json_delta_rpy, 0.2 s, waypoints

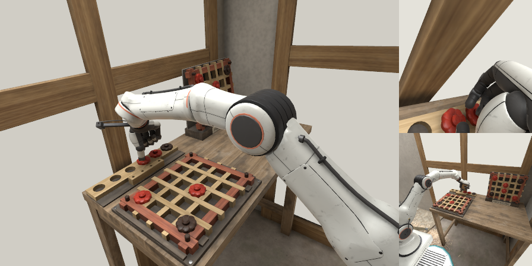R 850 -201 57, 5 -5 -100, 63 -77 7, 15, tips 24 41 154, 24 92 156, 9 62 105, -14 57 94, -30 56 85. Base. Camera 213 332 524, 50 -75 -44, -84 -53 -6

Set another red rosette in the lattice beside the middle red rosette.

{"arm": {"position": {"x": 0.4, "y": -0.4, "z": 0.0}, "rotation": {"roll": 0.0, "pitch": -0.1, "yaw": -0.2}, "thumb": {"thumb_x": 0.1, "thumb_y": -0.3, "thumb_z": 0.0}, "index": {"index_x": 0.4, "index_y": -0.8, "index_z": -0.1}, "middle": {"middle_x": -0.1, "middle_y": 0.2, "middle_z": -0.1}, "ring": {"ring_x": 0.0, "ring_y": 0.1, "ring_z": 0.0}, "little": {"little_x": -0.5, "little_y": 0.6, "little_z": -0.8}}}
